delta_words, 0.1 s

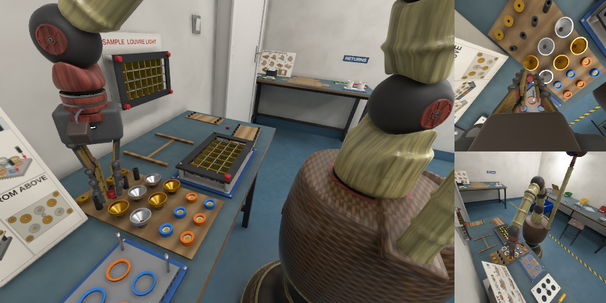R -228 299 332, -1 100 0, 91 1 41, 16. Base. Camera 412, 4 50 86, 100 -7 0

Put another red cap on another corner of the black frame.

R right 26 down 1 away 50 tipaway 0 close 16 B500500500
